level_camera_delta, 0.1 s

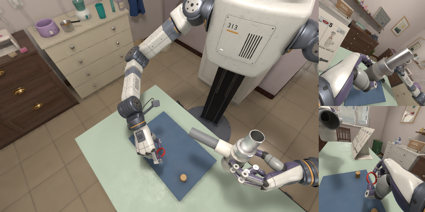R -17 606 181, 50 83 -22, 4 -28 -96, 22, tips 16 21 107, 17 71 107, 6 45 64, -10 41 57, -22 41 52. L 208 450 124, -71 23 66, 66 -8 74, 44, tips 9 -15 124, 23 -74 125, 6 -76 125, -10 -42 56, -22 -41 51. Base. Camera 1529, -3 83 56, 100 4 0

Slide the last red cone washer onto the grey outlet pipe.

R513470512506523467485t500502499i500496499m500500500r500500500l500500500 L500500500500500500485t507459487i498519495m499519494r500500500l501501500 B500500500
